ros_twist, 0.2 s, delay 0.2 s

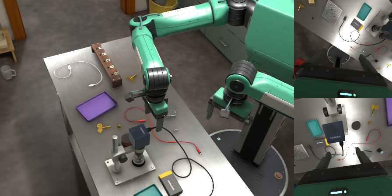R 620 -246 232, -1 -1 -100, -42 -91 1, 81. L 563 -1 348, 0 0 -100, 0 -100 0, 110. Camera 1254 206 1166, -55 -42 -73, -64 77 3

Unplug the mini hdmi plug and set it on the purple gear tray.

right_twist: {linear: {x: 0.000, y: 0.001, z: 0.000}, angular: {x: 0.00, y: 0.00, z: 0.00}}
right_gripper: {position: 0.081}
left_twist: {linear: {x: 0.000, y: 0.001, z: 0.000}, angular: {x: 0.00, y: 0.00, z: 0.00}}
left_gripper: {position: 0.110}
